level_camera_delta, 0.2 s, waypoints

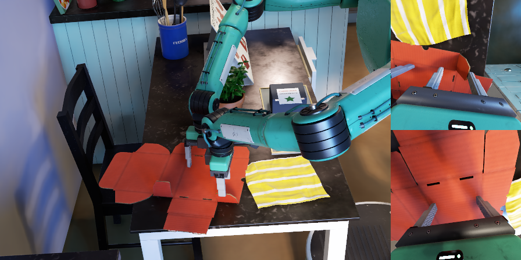R -47 1027 1328, -4 99 -15, 98 0 -22, 100. L 4 973 1163, 1 100 4, -22 4 -97, 62. Base. Camera 1043, -4 56 83, 100 8 0

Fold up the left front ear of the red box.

R501510499499500500501 L508504537511501498497 B500500500
